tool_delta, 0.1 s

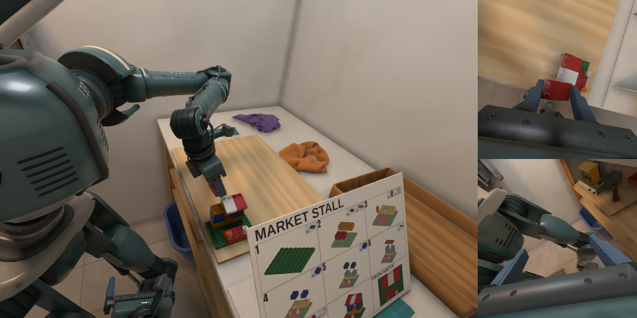R -199 580 281, -42 42 80, 89 35 28, 110. L -26 408 457, 29 94 15, 49 -1 -87, 47. Base. Camera 1361, 5 57 82, 100 -8 0

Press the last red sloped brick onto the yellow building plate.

R500500500 L488519508498499507491 B500500500
